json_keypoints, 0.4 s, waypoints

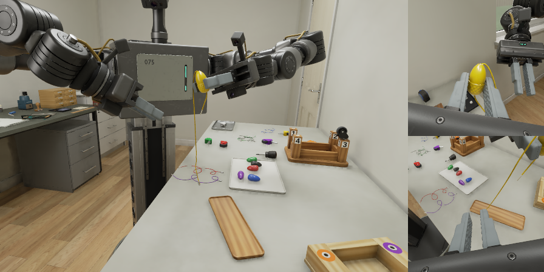R 513 -151 295, -15 82 -55, 94 29 17, 15. L 589 -65 366, 35 -93 -14, -90 -29 -33, 23. Base. Camera 1057 -294 406, -86 43 -28, 44 90 3
{"right": {"points": [531.7, -249.6, 360.9, 497.0, -155.6, 292.5, 530.0, -145.6, 298.4]}, "left": {"points": [547.2, 46.3, 382.3, 569.2, -71.3, 358.9, 608.2, -58.8, 373.1]}, "base": [0.0, 0.0, 0.000]}

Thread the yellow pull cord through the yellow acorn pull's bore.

{"right": {"points": [478.2, -231.2, 353.0, 448.0, -162.4, 257.8, 482.7, -157.9, 256.5]}, "left": {"points": [560.3, -15.2, 392.0, 627.5, -107.5, 353.8, 643.1, -95.3, 357.1]}}
